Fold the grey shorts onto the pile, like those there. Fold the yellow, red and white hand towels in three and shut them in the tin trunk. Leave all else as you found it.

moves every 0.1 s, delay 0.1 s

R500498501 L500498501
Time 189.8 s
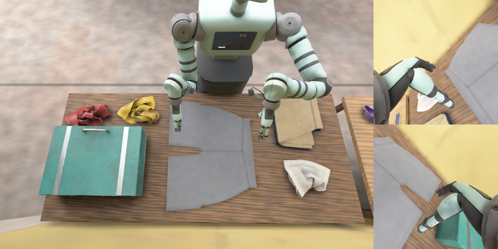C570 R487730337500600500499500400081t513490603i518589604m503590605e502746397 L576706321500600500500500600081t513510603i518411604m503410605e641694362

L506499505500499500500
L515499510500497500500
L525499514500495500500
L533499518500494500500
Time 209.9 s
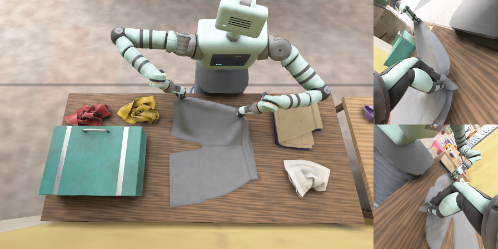C570 R488745378500600500600500491000t512529604i518542605m504541605e417693432 L572761357501600500600499500000t513472604i518460605m503461606e665726374

R500480497500502500500 L501486502
R501476497 L501483502
R501474496500502500500 L501482502500499501500
R501475496500503500500 L501482502
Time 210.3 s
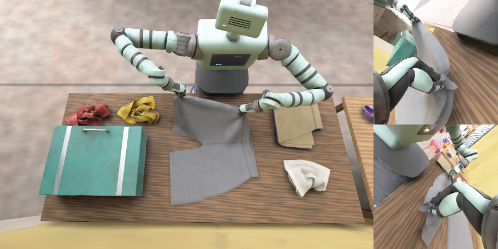C570 R488735376500600500599500489000t512529604i518542605m504541605e417693431 L572755358500600500600500501000t513472604i518460605m503461606e665722373

R501475496500503500500 L500482502
R501474496500503500500 L500482502500499500500
R500474496 L501482502
R500475497499502500500 L501482502
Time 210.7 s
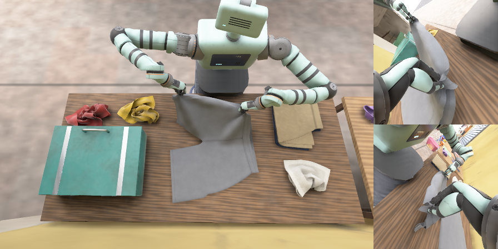C570 R488724374500600500599500485000t512529604i518542605m504542605e417691429 L572747358500600500600500502000t513472604i518460605m503461606e666716371

R501475496499503500500 L501482502500499500500
R501475496500503500500 L501482502
R501476496500502500500 L501483502
R500478497500502500500 L501484502
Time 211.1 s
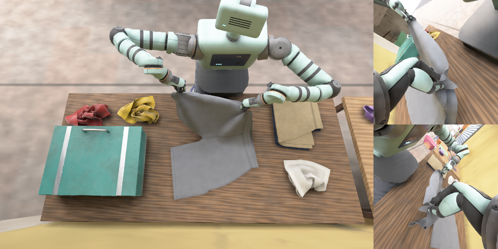C570 R488714372500600500598500481000t512529604i518542605m504542605e418688427 L572740358500600500600500503000t513472604i518460605m503461606e666711370

R500482498500502500500 L501487502
R501486499 L500491502500499500500
R501492500500501500500 L500494501
L501497501
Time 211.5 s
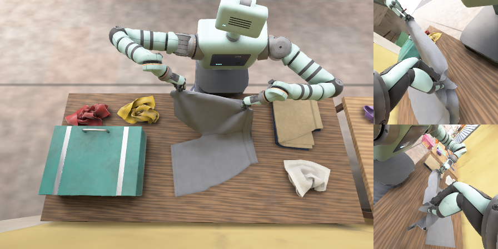C570 R488709370500600500598500479000t512529604i518542605m504542605e419686425 L572736359500600500600500503000t513472604i518460605m503461606e666708370

hold
hold
hold
hold
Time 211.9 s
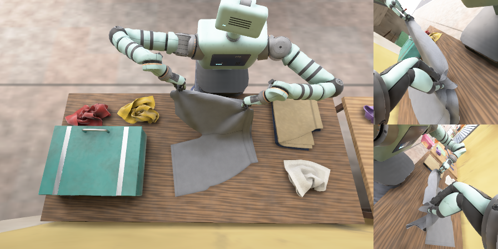C570 R488709370500600500598500478000t512529604i518542605m504542605e419686425 L572736359500600500600500504000t513472604i518460605m503461606e666708370

hold
hold
hold
hold
